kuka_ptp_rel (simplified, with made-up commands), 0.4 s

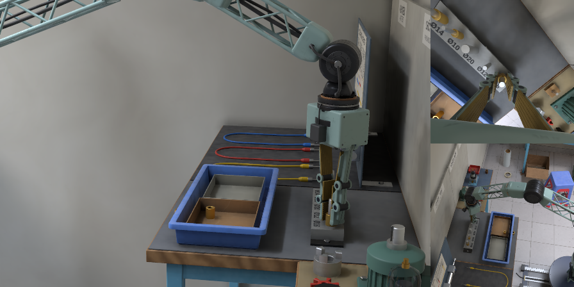R joints 8 64 55 0 61 -45, 1055 -151 61, 0 0 -100, 60 -80 0, 24. Torso joints 162. Camera 974 -1686 609, -11 96 -25, 99 12 1

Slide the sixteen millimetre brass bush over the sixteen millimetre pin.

PTP_REL {A1 0.00, A2 0.04, A3 -0.07, A4 0.00, A5 0.04, A6 0.00}
GRIP(38.9)
